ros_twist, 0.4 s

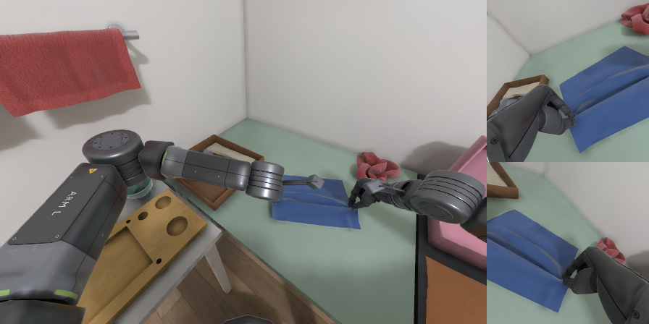R 512 -240 822, -1 15 -99, 100 5 0, 0, tips 11 43 124, 17 52 126, 7 45 63, -10 41 57, -22 41 52. L 500 -10 822, 1 -14 -99, -100 -6 0, 0, tips 15 -37 125, 17 -51 125, 7 -45 63, -10 -43 56, -22 -42 51. Base. Head 12 32. Camera 171 16 1261, 73 17 -66, 20 -98 -4

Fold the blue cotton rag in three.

right_twist: {linear: {x: -0.001, y: 0.000, z: 0.013}, angular: {x: 0.00, y: 0.00, z: 0.00}}
right_gripper: {position: 0.000}
right_thumb: {thumb_x: 0.000, thumb_y: 0.000, thumb_z: 0.000}
right_index: {index_x: 0.000, index_y: 0.000, index_z: 0.000}
right_middle: {middle_x: 0.000, middle_y: 0.000, middle_z: 0.000}
right_ring: {ring_x: 0.001, ring_y: 0.006, ring_z: -0.002}
right_little: {little_x: -0.001, little_y: 0.002, little_z: -0.002}
left_twist: {linear: {x: 0.000, y: 0.000, z: 0.013}, angular: {x: 0.00, y: 0.00, z: 0.00}}
left_gripper: {position: 0.000}
left_thumb: {thumb_x: 0.000, thumb_y: 0.000, thumb_z: 0.000}
left_index: {index_x: 0.000, index_y: 0.000, index_z: 0.000}
left_middle: {middle_x: 0.000, middle_y: 0.000, middle_z: 0.000}
left_ring: {ring_x: 0.000, ring_y: 0.000, ring_z: 0.000}
left_little: {little_x: 0.000, little_y: 0.000, little_z: 0.000}
cmd_vel: {linear: {x: 0.000, y: 0.000}, angular: {z: 0.000}}
head: {pan: 0.00, tilt: 0.00}
